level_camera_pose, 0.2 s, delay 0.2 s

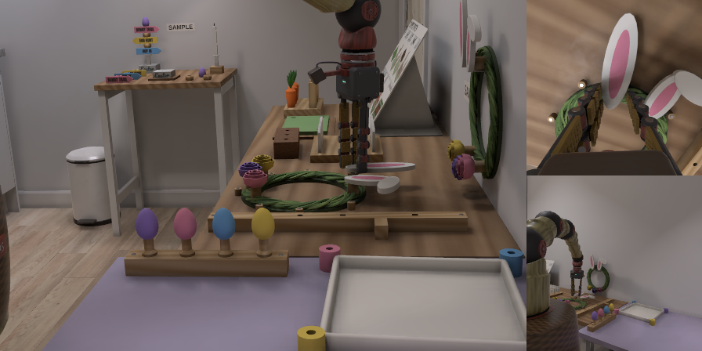R 163 337 1296, -2 100 0, 29 0 -96, 36. Base. Camera 1196, -1 27 96, 100 4 0
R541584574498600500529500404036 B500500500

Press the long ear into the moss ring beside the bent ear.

R541587574498600500529500404027
